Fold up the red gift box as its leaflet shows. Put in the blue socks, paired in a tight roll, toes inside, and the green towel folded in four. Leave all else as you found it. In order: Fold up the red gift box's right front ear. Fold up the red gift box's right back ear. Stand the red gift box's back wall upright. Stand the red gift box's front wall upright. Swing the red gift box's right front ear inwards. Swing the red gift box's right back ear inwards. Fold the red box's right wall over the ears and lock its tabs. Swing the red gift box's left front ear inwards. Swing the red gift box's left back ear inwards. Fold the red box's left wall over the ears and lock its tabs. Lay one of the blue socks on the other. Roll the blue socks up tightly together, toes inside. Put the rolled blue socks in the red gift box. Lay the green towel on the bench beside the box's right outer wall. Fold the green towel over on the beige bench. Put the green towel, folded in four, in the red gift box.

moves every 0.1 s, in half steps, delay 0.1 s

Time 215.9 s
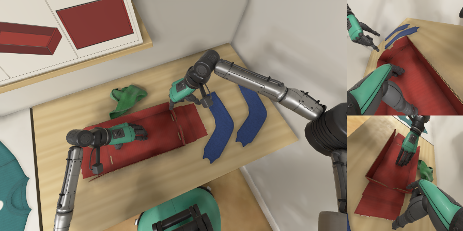C567 R508641319526597502404526492068t516491624i515605624m506543574r490540565l478538558e586582276 L454665288502600503408503461096t515511623i521394624m504394625r487393622l472397603e424629199

hold
R500504503t500511501i500495501l500501501 Lm502506503
R507508501499498502500t500516501i500490501
R515514498499496504500t500515498i500488501
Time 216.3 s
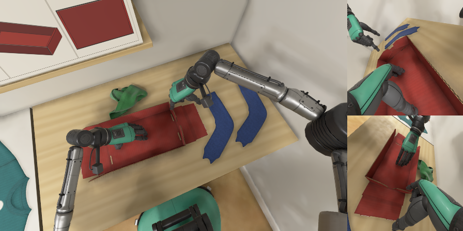C567 R508641319525597502404526492063t515494624i515600625m506543574r490540566l479539559e586582276 L454665288502600503408503461096t515511623i521394624m504394625r487393622l472397603e424629199

R522518496499494507500t500512492i500491499 Lm501506502
R525520495498494509500t501513484i500491491
R525522495498492509500t500510486i500489484
R524524497496492507500t501510490i501490484
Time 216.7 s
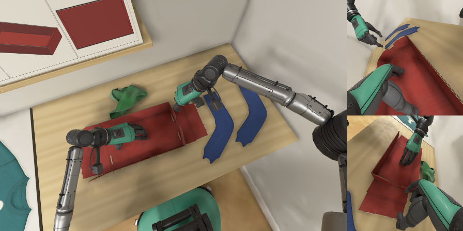C567 R513644317520598503403521488036t516513613i515585621m506543574r490540566l479539559e591584274 L454665288502600503408503461096t515511623i521394624m504394625r487393622l472397603e424629199

R522522496496492507500t500504496i501491490
R521524497498492509500t500503499i500497497
R521524497499492507500t500502499i500497499
R518524497499494507500
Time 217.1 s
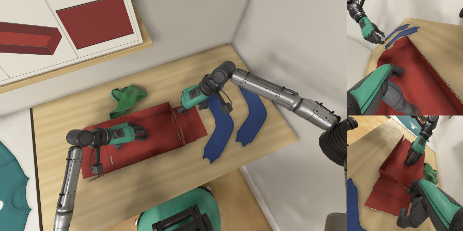C567 R517648316515599503403515482025t516519607i516575608m506543574r490540566l479539559e596586271 L454665288502600503408503461096t515511623i521394624m504394625r487393622l472397603e424629199

R517522499498494509500t500506499i501493498m500500498r500500498l500500498
R516524500498492509500t500500501i500499500m500501500r500499500l500500501
R514526502496492507500t500504499i501494498m500500499r500500499l500500499
R513526501496492507500t500498500i499502501m500500501r500500501l500500501
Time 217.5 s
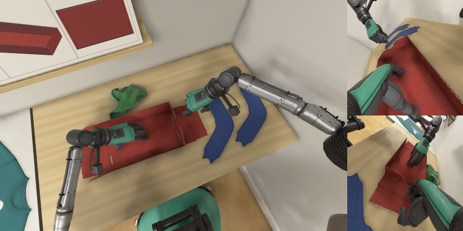C567 R521653315509600503403509477020t516523606i517571607m506544573r490540565l479539559e599588269 L454665288502600503408503461096t515511623i521394624m504394625r487393622l472397603e424629199

R511526502498494509500i500502501m500500501 Lm500506502
R510524504498494509500
R509526505498494509500
R507526504496494510500
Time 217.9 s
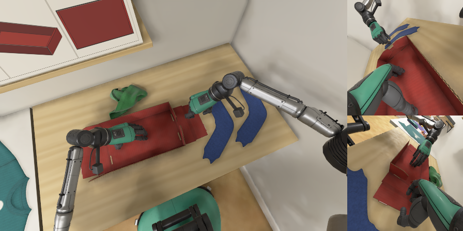C567 R523657315503600501404503472022t516521606i517573608m506544574r490540566l478539559e600590267 L454665288502600503408503461096t515511623i521394624m504394625r487393622l472397603e424629199

R507528504496494510500
R506528505496494510500e496508502
R505528504495494509500 Lm501506503
R505524504496496507500
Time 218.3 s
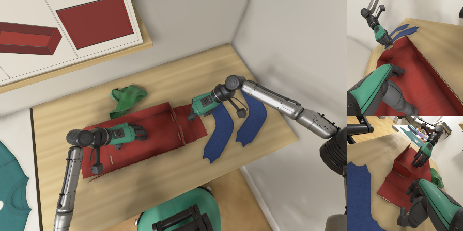C567 R525662315496600499405496468022t516521606i517573608m506544574r490540566l478539559e600593267 L454665288502600503408503461096t515511623i521394624m504394625r487393622l472397603e424630199

R503520503498496506500
R502514504499498504500
hold
R499504504
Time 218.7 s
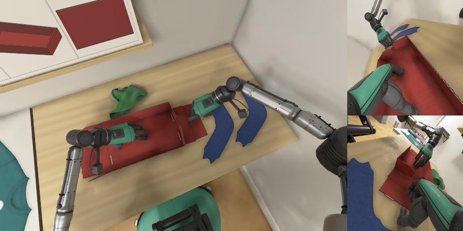C567 R525666315492600498406491466022t516521606i517573608m506544574r490540566l478539559e599594267 L454665288502600503408503461096t515511623i521394624m504394625r487393622l472397603e424630199

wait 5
Lm501506502
hold
hold
hold
R497506503
R496508502
R495510503
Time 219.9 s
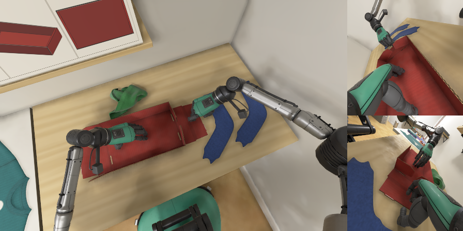C567 R525666315492600498406491466022t516521606i517573608m506544574r490540566l478539559e599595267 L454665288502600503408503461096t515511623i521394624m504394625r487393622l472397603e424630199

R493512502
R492512503
R492512503
R495510503
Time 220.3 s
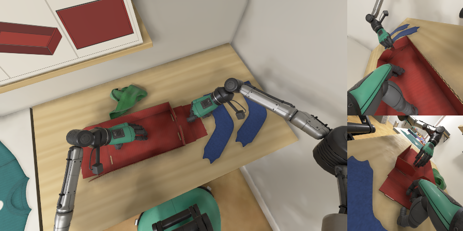C567 R524668315492600498406491466022t516521606i517573608m506544574r490540566l478539559e598596267 L454665288502600503408503461096t515511623i521394624m504394625r487393622l472397603e424630199

R496508502
R497506503
hold
hold
hold
